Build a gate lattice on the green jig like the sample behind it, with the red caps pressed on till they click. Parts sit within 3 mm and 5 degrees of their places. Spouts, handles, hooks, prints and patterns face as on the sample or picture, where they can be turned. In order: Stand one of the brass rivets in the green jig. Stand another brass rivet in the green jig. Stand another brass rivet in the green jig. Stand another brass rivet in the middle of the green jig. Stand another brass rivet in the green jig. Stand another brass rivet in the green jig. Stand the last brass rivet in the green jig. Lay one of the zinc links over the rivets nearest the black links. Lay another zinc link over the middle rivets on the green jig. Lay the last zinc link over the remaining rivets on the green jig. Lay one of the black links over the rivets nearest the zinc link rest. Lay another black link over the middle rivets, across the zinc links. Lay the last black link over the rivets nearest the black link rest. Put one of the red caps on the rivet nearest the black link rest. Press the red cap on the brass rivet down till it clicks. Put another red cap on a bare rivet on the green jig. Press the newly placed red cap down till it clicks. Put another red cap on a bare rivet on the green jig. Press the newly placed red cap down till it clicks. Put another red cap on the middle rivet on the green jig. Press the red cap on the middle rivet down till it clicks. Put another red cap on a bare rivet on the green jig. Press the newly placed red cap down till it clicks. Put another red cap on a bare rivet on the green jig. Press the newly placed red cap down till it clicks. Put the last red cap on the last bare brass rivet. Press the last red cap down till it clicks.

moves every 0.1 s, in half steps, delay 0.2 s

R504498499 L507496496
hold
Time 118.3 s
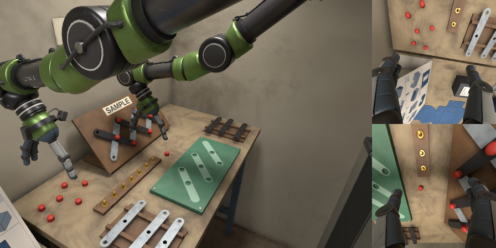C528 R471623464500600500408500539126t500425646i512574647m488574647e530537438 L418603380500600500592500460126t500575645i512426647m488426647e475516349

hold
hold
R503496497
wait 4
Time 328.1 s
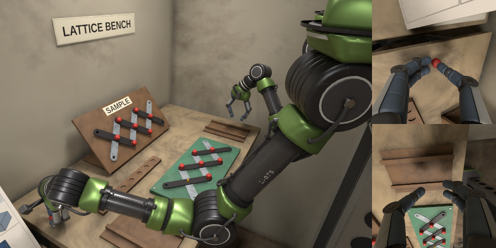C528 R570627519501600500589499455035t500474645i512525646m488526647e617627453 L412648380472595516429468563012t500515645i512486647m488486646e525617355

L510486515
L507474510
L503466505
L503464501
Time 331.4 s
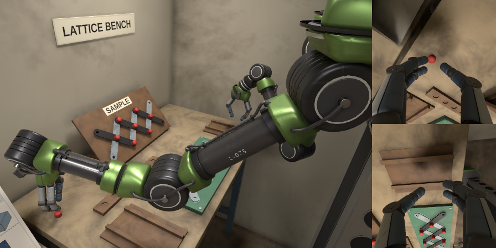C528 R570627519501600500589499455035t500474645i512525646m488526647e617627453 L411642386501600493489507599024t500521646i512480647m488480646e498596362

L507532492
L507540492
L505538493
L504530495t500495500i500504500m500504500
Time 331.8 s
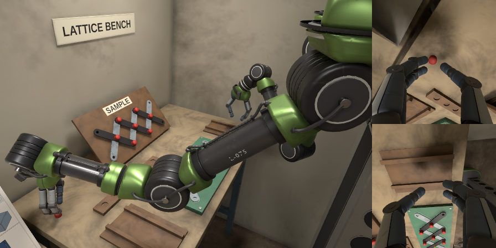C528 R570627519501600500589499455035t500474645i512525646m488526647e617627453 L412646385501600492489508599024t500521646i512480647m488480646e498597361

L502518499t500494500i500505500m500505500
L502510499t500494500i500505500
Lt500494500i500505500m500505500
Lt500499500i500501500m500505500
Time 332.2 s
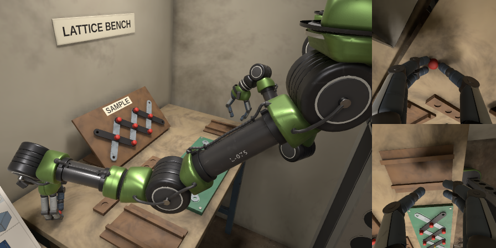C528 R570627519501600500589499455035t500474645i512525646m488526647e617627453 L412650385501600493489508599016t500516646i512484647m488484646e499597361

Lm500505500
Lm500505500
L501498497t500493498i500506498m500503499
L504486498t500487495i500510496m500506497
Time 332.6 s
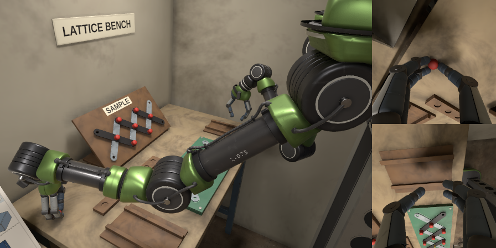C528 R571628519501600500589499455035t500474645i512525646m488526647e617627453 L412650385501600493489507599013t500516646i512484647m488488647e499597361

L506468499t500482492i500514495m500510495
L513448502
L532440510
L556442520t500486494i500515494
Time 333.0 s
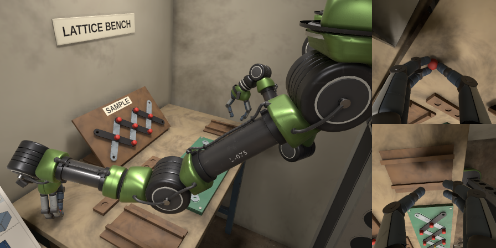C528 R570627519501600500589499455035t500474645i512525646m488526647e617627453 L412647385501600492489508599009t500513644i512485647m488489646e499598361

L585458532
L607474541
L626486547
L637492550499498498500
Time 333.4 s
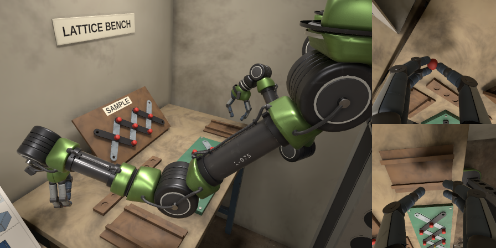C528 R570627519501600500589499455035t500474645i512525646m488526647e617627453 L422639389501600492489508599009t500513644i512485647m488489646e507605363

L641494550
L642496552
L641496550500498500500
L640496551
